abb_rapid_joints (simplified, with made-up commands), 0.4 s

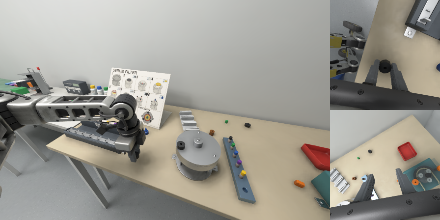R joints 126 63 -89 109 -93 97 61, 461 -311 315, 56 -12 -82, -29 -96 -5, 50. L joints 89 62 -91 128 -92 88 -15, 342 220 44, 0 0 -100, 99 16 0, 26. Torso joints 311. Base. Head 19 32. Camera 125 29 407, 81 27 -52, 32 -95 0
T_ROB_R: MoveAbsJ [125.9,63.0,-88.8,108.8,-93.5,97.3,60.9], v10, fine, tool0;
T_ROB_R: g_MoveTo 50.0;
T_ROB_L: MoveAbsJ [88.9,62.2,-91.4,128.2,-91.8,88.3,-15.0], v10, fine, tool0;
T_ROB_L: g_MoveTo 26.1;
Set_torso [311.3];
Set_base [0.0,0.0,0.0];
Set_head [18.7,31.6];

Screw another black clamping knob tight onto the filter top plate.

T_ROB_R: MoveAbsJ [126.2,62.8,-88.6,108.4,-93.3,97.6,60.7], v10, fine, tool0;
T_ROB_L: MoveAbsJ [97.5,52.1,-88.4,121.1,-81.8,94.1,25.7], v200, fine, tool0;
T_ROB_L: g_MoveTo 0.0;
Set_torso [308.2];
Set_base [0.2,0.0,0.0];
